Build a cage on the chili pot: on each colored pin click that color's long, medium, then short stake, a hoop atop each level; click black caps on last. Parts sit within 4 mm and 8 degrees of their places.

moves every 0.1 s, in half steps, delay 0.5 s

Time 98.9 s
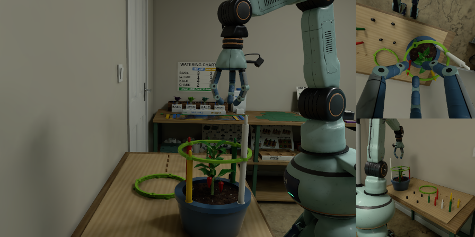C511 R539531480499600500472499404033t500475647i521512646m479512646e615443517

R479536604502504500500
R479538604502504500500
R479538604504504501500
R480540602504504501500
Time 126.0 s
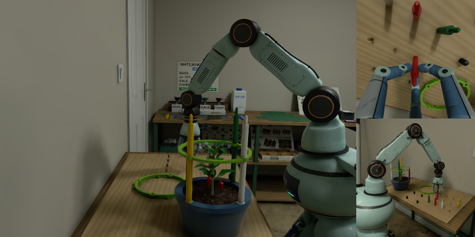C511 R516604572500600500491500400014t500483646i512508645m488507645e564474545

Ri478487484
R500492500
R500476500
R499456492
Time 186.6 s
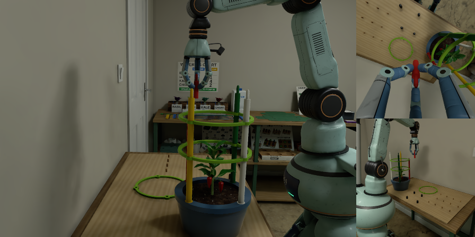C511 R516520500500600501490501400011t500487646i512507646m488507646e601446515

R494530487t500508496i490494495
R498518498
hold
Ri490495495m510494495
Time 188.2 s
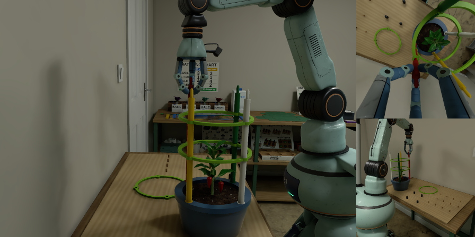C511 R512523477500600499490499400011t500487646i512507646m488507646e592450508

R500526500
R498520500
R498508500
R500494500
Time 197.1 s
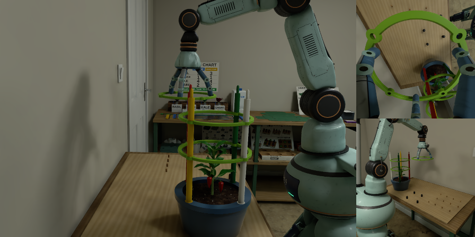C511 R511528520499600501569501427142t500414644i575544643m425544644e595448518

R533458404498488500500i509503495m490503495
R527476397498488498500
R520492392498488498500i510503495
R512510390498488500500i510503494m491502494
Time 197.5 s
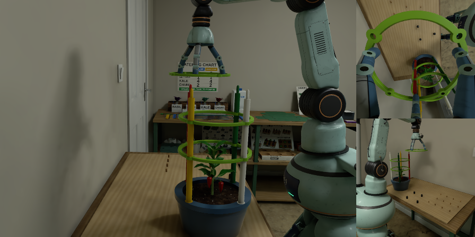C511 R522507506500600501576500435142t500415644i575544644m424545643e608444516

R507524392498490500500t500497499
R504534401498492500500i510503494
R499540416498492500500t500498499
R496542442
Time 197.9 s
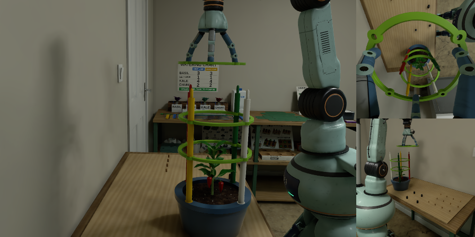C511 R528501484500600501581501442142t500415644i575544644m424545644e609444515

R496538465498498500500i511504494
R499522484
hold
hold
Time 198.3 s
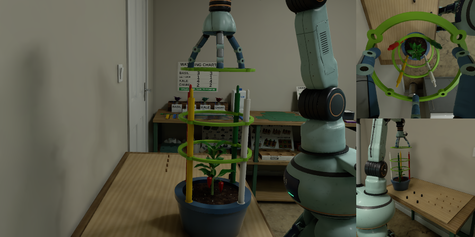C511 R529508463500600501585501448142t500415644i576543643m424544643e603446509

Rm490502496
hold
R498504502t500498500
R495508503
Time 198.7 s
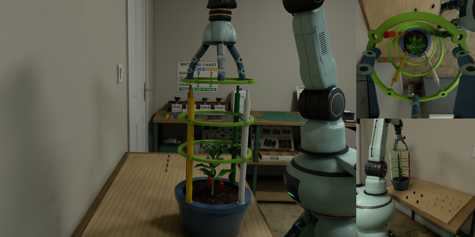C511 R529513458500600500586500449142t500416644i576544643m424544642e601447507

R496510501502498502500
R498512500t500498499
R500514500
R502516500t500497498i511504494m490502494
R500516500
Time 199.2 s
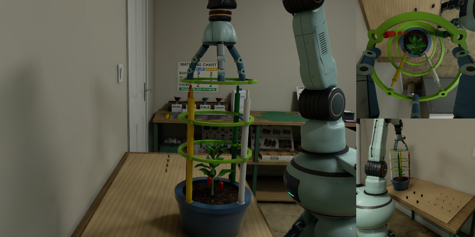C511 R528513459500600500586500449142t500416645i576544643m424544644e601447507

R500516500
R500518500
R500518500i511504495
R500514500
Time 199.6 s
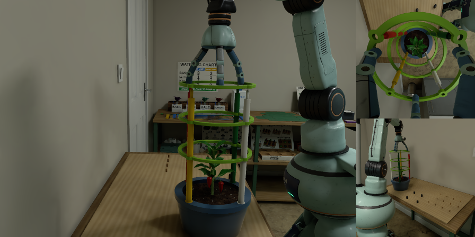C511 R528516459499600501586501449142t500416645i576544643m424544644e601447507

R500510500t500497499
R500506500
Ri510505493
hold
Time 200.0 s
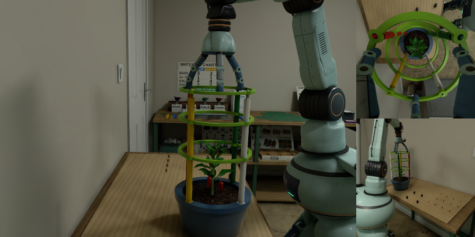C511 R528520459499600501586501449142t500416644i576544643m424544643e600447507

Ri510505492m489503494
Rt500496499i500500499m500501500
Rt500497499i499500500m501500500
Rt500499500i498499501m502500501
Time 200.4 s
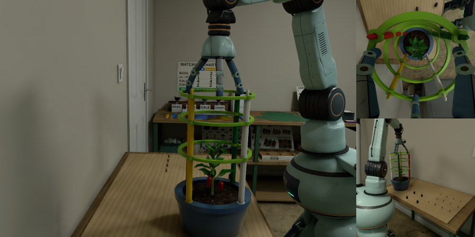C511 R528522459499600501586501449142t500416645i577544644m424544643e600447506

Rt500502501i496498502m504498502
Rt500503502i496498503m504498503
hold
hold
hold
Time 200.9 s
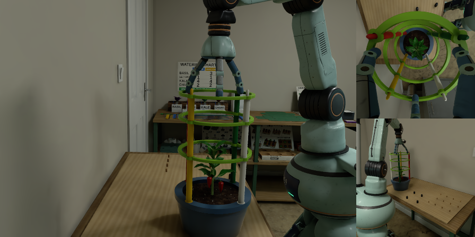C511 R528522459499600501586502449142t500415645i576543644m424543643e600447506

Ri499499500
R500498500t500506500i494496500m506497500
R500482500t500512500i489494500m511494500
R499464504t500512500i490494500m510494500
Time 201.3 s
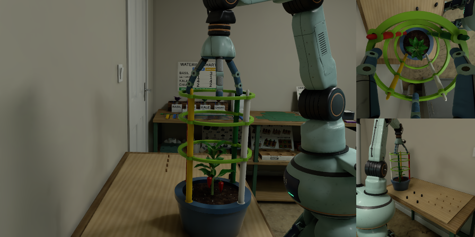C511 R528522459499600501586501449142t500417646i573542646m428542646e600447506

R497450526t500509500i491495500m509494500
R494446554t500506500i491495500m510494500
R493458582500502500500t500505500i491495500m510494500
R492476602502504500500t500505500i491495500m510495500
R493486608502506500500t500507500i491495500m510495500
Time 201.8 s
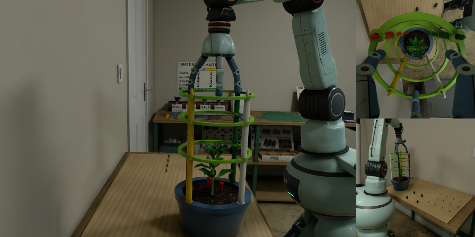C511 R528518459499600501586501449126t500429647i562536647m438536647e601447507

R495492609500506500500t500508500i491494500m510494500
R497498609500508500500t500508500i490494500m510494500
R499506609502510498500t500508500i490494500m510494500
R499522608502510498500t500508500i490494500m510494500
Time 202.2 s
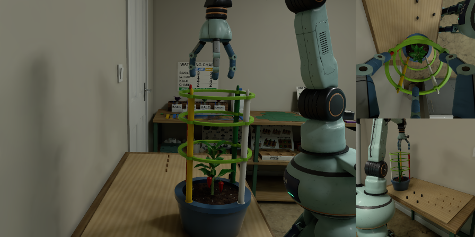C511 R527510473499600500586501448107t500435647i553530647m448530647e604445511

R501542598502508500500t500508500i489494500m511494500
R502566582502508500500t500510500i489494500m511494500
R501588561502510500500t500512500i489494500m511494500
R499602538502510500500t500512500i493496500m505497500
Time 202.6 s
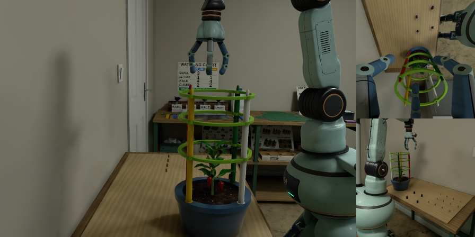C511 R526508497499600500583501444084t500444647i542524647m460523647e611444516

R500608522502510500500t500513500i495497500m505497500
R501610508502510500500t500513500i496498500
R502612500502510500500t500503499i494497498m506497498
R501610494502510500500t500508496i486492494m513492494
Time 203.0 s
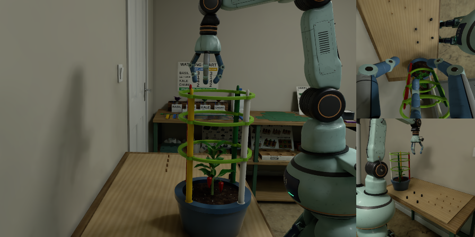C511 R526519517500600499579500438058t500455647i529517647m472516647e613443517

R502610490500510500500t500504499i495497498m504498498
R504610489500508502500t500511497i491495496m508495496
R504610487500508502500t500513496i488493494m512493494
R505608485500510500500t500498502i508504503m493504503
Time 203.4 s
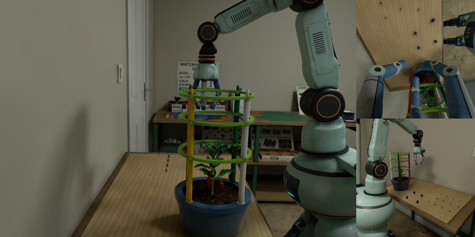C511 R527546521500600500573500432036t500472647i522513647m479512647e604445518

R505608483500510500500
R509610483500510502500
R509606483500508502500
R509594483500506502500
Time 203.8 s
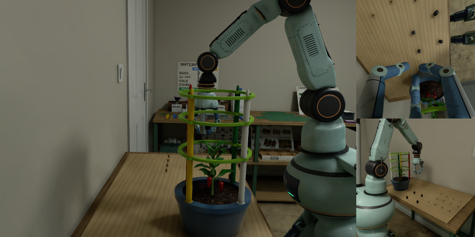C511 R527571518500600500568500427012t500482643i510506642m489506642e592450518

R509580485500506502500
R508558491
R505534495500502500500
R502516498
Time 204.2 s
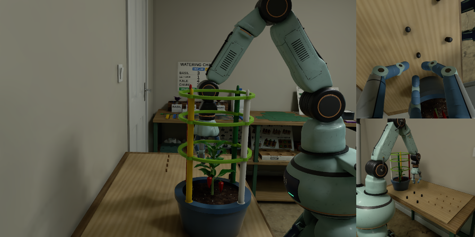C511 R529592515500600500563500423032t500476647i521512646m480512646e579456517

hold
R500500500
hold
R500502500
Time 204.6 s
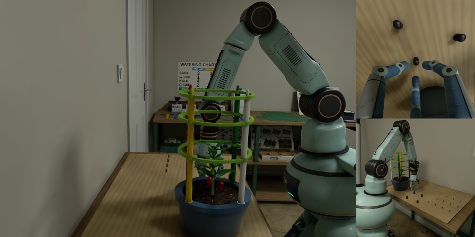C511 R531608513500600500561500421033t500475647i522512646m479512646e567465515

R498516500
R498530502t500501500i499500500
R500536502t500505498i495497498m505497498
R500536500t500505500i496498500m504498500
R502524500t500504500i492496500m508496500
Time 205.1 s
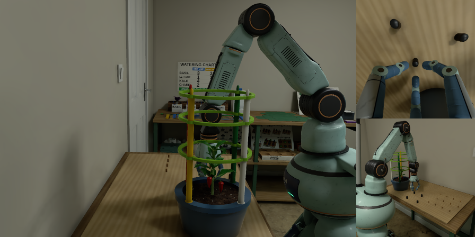C511 R531609512500600500560500420033t500475647i522512646m479512646e566467515

R500508500t500503501i498499501m502499501
Rt500504500i496498500m503498500
Rt500505500i497498500m502498500
Rt500506497i492495496m508495496
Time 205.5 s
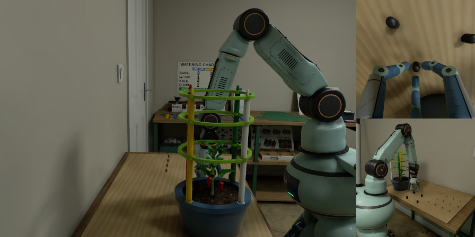C511 R531616512500600500560500420026t500479646i519511646m482511645e560472515

Rt500502500i498499500m502499500
Rt500505498i493496497m507496497
Rt500511495i486492492m513492492
Rt500516492i481489488m519489488
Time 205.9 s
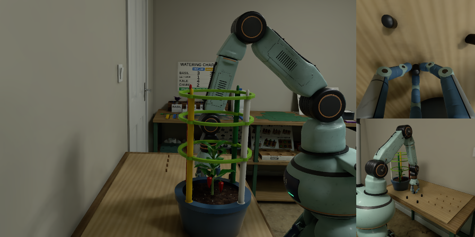C511 R531617512500600500560500420019t500483646i515509646m485509646e560473515

Rt500513493i484491490m516491490
R500498500t500511494i486492492m514492492
R500482500t500510495i487492493m513492493
R498462500i488492493m512492493
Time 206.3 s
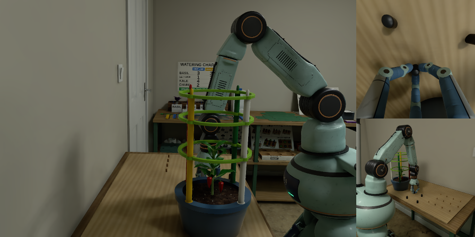C511 R531617512500600500560500420013t500485646i512507646m488507646e560473515

R487436502
R475416502
R465406502500502500500t500509495m512493493
R457404500i488493493
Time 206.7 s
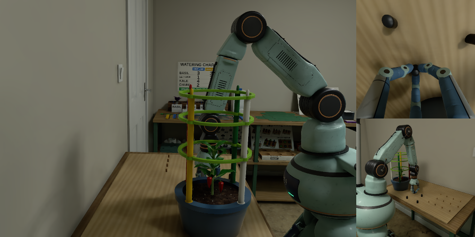C511 R531617512500600500560500420012t500486646i512507646m488507645e560472515

R451406499500504500500
R448404497498506498500t500510495i487493492m512492493
R448406493498506498500t500511495i486492491m513491492
R449408491500506500500t500512494m514491491
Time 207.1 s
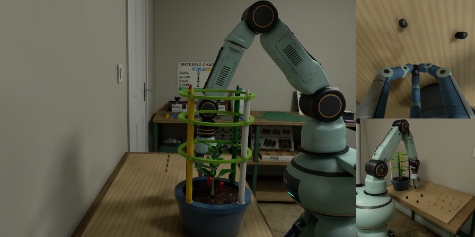C511 R527601513500600500560500420012t500486646i512507646m488507645e568464515

R450408487500508500500i486491491
R450408483500508500500
R451410479500508500500
R452410475500508500500
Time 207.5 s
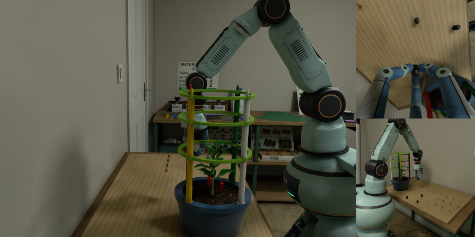C511 R516580512500600500557500418012t500486645i512507645m488507645e578457516

R455410468500506500500
R458410462500506500500
R465414455500508500500
R471416448500508500500
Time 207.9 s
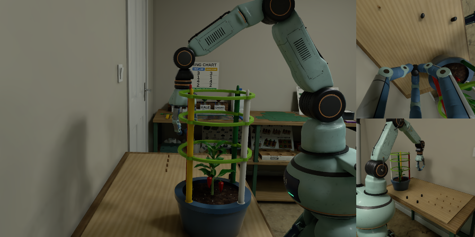C511 R505559509500600500553500415012t500486646i511506645m488506645e581455515

R476418439498508498500
R482422430498508498500
R494432422500508500500
R503438415500508500500
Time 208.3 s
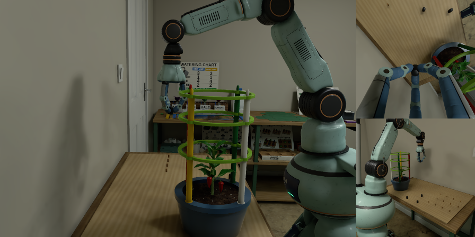C511 R495539502500600500548500412012t500486646i511506645m488506645e580456513

R512446411498508500500
R521454406498508500500
R532466404500508500500
R538476403500508500500
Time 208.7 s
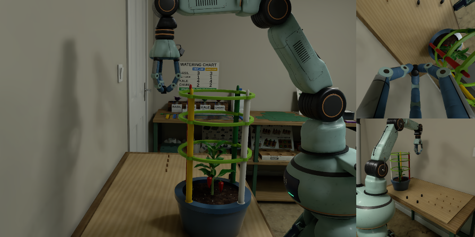C511 R490521488500600500542500409012t500486646i511506645m488506645e575459508

R544486404498506500500
R547496409498506500500
R545506421498506498500
R538514436
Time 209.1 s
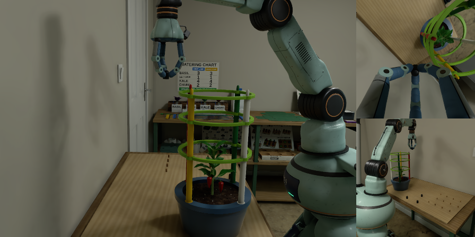C511 R495509465500600500536501407012t500486646i511506645m488506645e574462498

R526520458500502500500
R516518479
R508512491498502500500
hold
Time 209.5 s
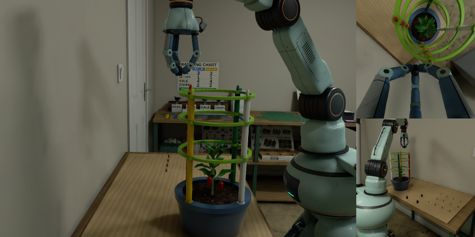C511 R504507447500600500531500405012t500486646i511506645m488506645e576462492

hold
hold
R507502507502500500500
R514506515
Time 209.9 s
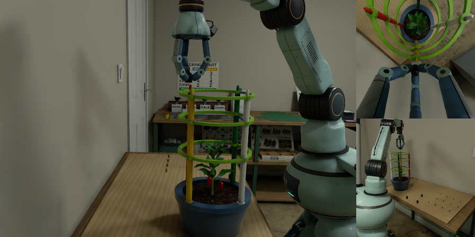C511 R509511439500600500529500404012t500486646i511506645m488506645e579461489

R510510510
R503512505t500516492i483489489m517489489
R500516500t500519489i480487485m521487485
R500520500i479486485m522486485
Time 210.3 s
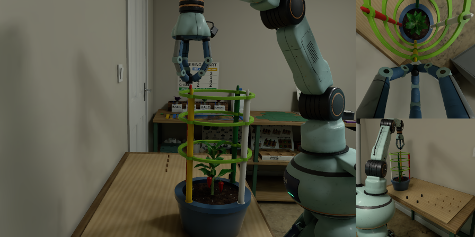C511 R509511439500600500529500404012t500486646i511506645m488506645e579461489

R500522500t500519489m522486484
R500524500
R500528500
R498526500
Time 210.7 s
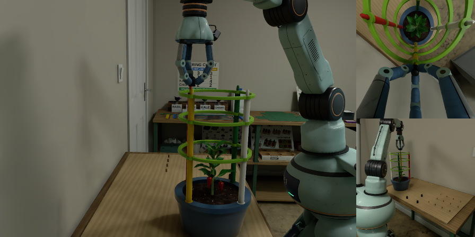C511 R511513441500600501529501404011t500486645i511506645m488506645e581459491

R498524500502500498500
R498520500t500518490i477487484m523487484
R498506498
R498494500
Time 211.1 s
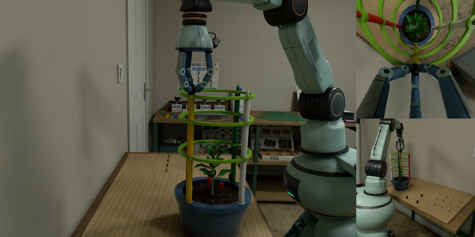C511 R511518441500600501529501404011t500486645i511506645m488506645e582459491

R500492500
hold
hold
hold
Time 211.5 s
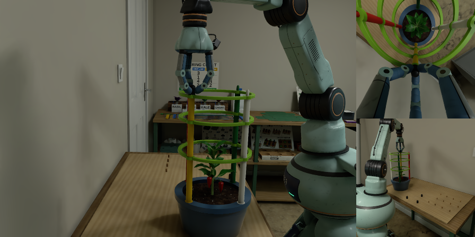C511 R511519441500600501529501404010t500486645i511506645m488507645e582459491

R500496500t500514493i483489489m518490489
R500498500t500505498i494496497m506496497
Rt500499500i501500500m499500500
Rt500497500i502502500m497502500
Rt500495500i504502500m496502500
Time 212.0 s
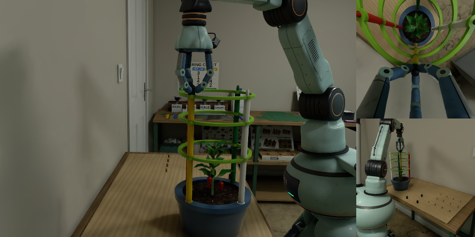C511 R511518441500600501529501404011t500486645i511507645m488507645e581459491

Rt500491500i508505500m493505500
hold
Ri506503501m495503501
R500494500
R500478500t500500501
R498460512
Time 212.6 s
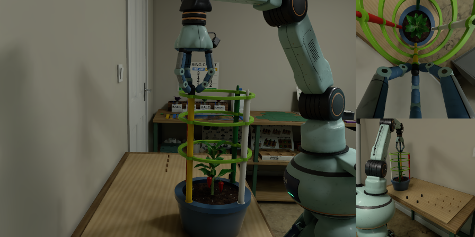C511 R511518441500600501529501404022t500480646i516509646m484509646e581459491

R491446541
R485444571
R486456589
R486470601500502500500
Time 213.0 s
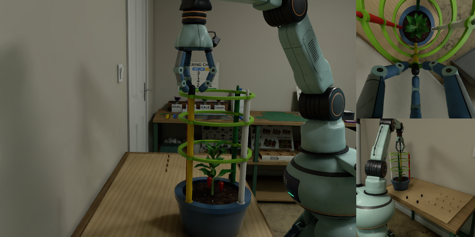C511 R511517441500600501529501404033t500475646i521512646m479512646e581459491

R489486604502504498500
R495498605
R499510606502504498500
R506520605502506498500
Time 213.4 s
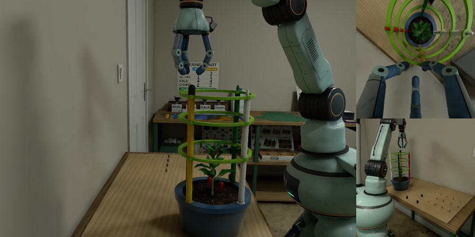C511 R509505452500600501529501404033t500475647i521512646m479512646e582458494

R512532600502504498500
R518544593504504499500
R524554584505506497500
R531564577
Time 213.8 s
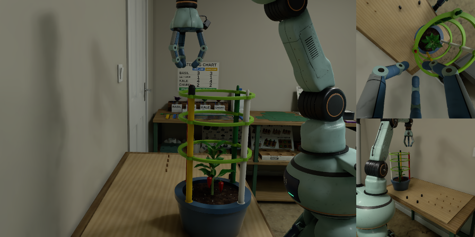C511 R507503475501600501527501404033t500475647i521512646m479512646e586453504

R534572569502504498500
R540580560502506498500
R542584550502506498500
R544586540502504498500
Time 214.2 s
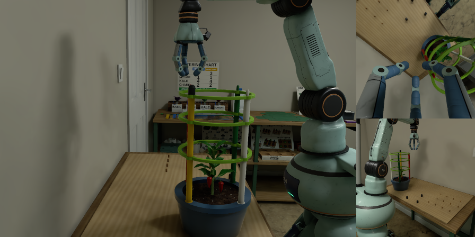C511 R510511497503600502524502403033t500475647i521512646m479512646e593449512

R547588533502504498500
R548590527502506498500
R549592521503506496500
R548592517503504496500
